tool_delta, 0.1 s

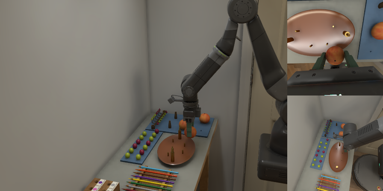R 181 625 1232, 0 100 0, 29 0 96, 55. Camera 703, -2 34 94, 100 5 0

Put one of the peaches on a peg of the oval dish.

R511449500500500498495
